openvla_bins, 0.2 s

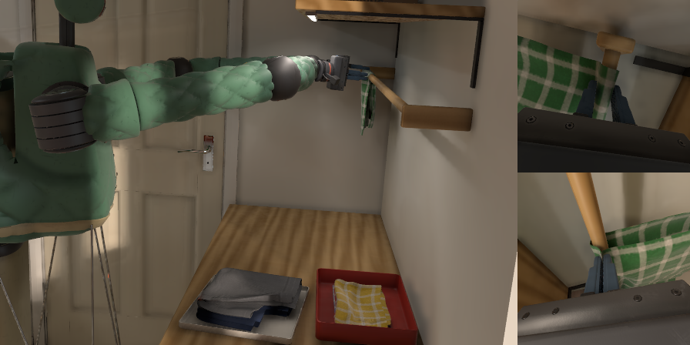R 360 -331 2107, 96 7 25, -13 96 24, 2. L 400 -373 2298, 99 9 11, 11 -96 -24, 24. Base. Camera 1529, 5 -97 -23

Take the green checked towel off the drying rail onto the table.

128 128 128 128 128 128 0 126 128 128 128 128 128 33 128 128 128
